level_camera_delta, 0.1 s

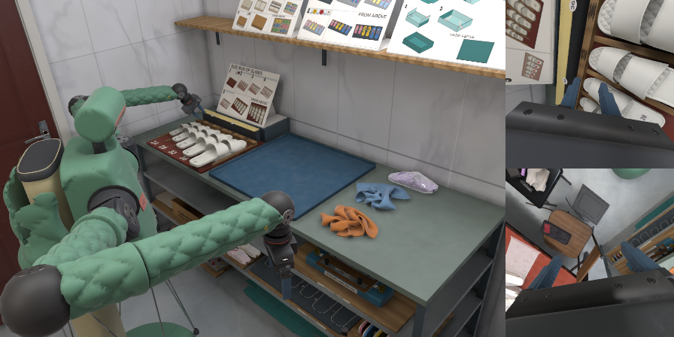R 10 768 798, 0 100 0, -23 0 97, 110. L -363 891 2253, 41 83 39, -61 56 -56, 35. Base. Camera 1043, -4 49 87, 100 8 0

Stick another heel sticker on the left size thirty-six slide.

R500500499500500500500 L566502480513500485500 B500500500
